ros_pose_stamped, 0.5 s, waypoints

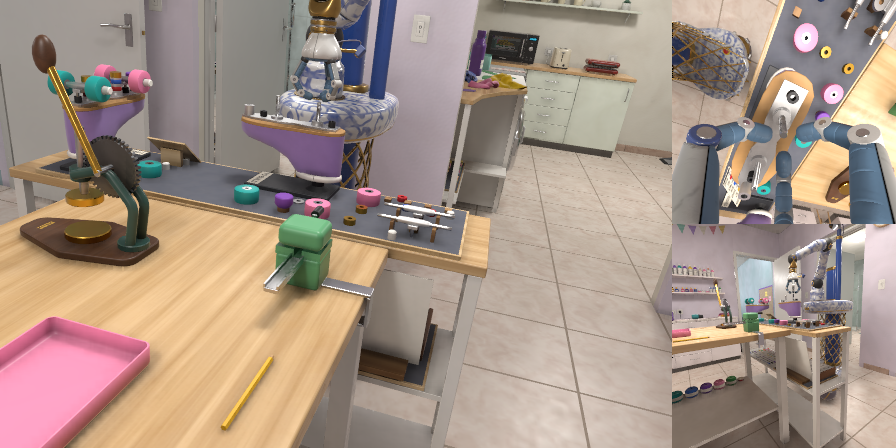R 444 136 1020, 5 4 -100, 100 -6 4, 30, tips 0 -22 132, 20 12 133, -20 11 133. Base. Camera 1644 563 1246, -88 -26 -39, -32 94 10
pose: {position: {x: 0.4444, y: 0.1355, z: 1.0202}, orientation: {x: 0.726, y: 0.687, z: 0.031, w: 0.001}}
gripper: {position: 0.0296}
thumb: {thumb_x: 0.0000, thumb_y: -0.0225, thumb_z: 0.1324}
index: {index_x: 0.0202, index_y: 0.0116, index_z: 0.1331}
middle: {middle_x: -0.0197, middle_y: 0.0110, middle_z: 0.1327}
base: {forward: 0.0000, left: 0.0000, turn_left: 0.000}

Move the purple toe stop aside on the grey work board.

pose: {position: {x: 0.4444, y: 0.1355, z: 1.0201}, orientation: {x: 0.726, y: 0.687, z: 0.031, w: 0.001}}
gripper: {position: 0.0273}
thumb: {thumb_x: 0.0000, thumb_y: 0.0315, thumb_z: 0.1316}
index: {index_x: 0.0132, index_y: 0.0124, index_z: 0.1550}
middle: {middle_x: -0.0154, middle_y: 0.0084, middle_z: 0.1551}
base: {forward: -0.0003, left: 0.0000, turn_left: 0.001}
